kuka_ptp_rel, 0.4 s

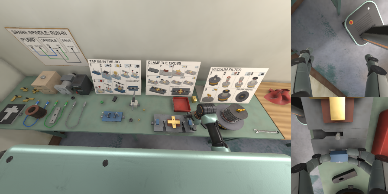R joints -11 20 111 20 -99 6, 358 -318 896, 0 0 -100, 100 2 0, 34, tips 0 -27 129, 12 24 130, -12 25 131. L joints -58 32 123 18 -62 69, 108 330 832, 0 0 -100, -64 -77 0, 126, tips 0 75 145, 12 -74 147, -12 -74 147. Torso joints 861. Base. Camera 120 2 1609, 54 2 -84, 3 -100 0

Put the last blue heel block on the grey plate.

R: PTP_REL {A1 0.13, A2 -0.36, A3 -0.99, A4 -0.37, A5 0.74, A6 -0.46}
R: GRIP(19.5)
L: PTP_REL {A1 0.08, A2 -0.07, A3 0.02, A4 -0.02, A5 -0.13, A6 -0.04}
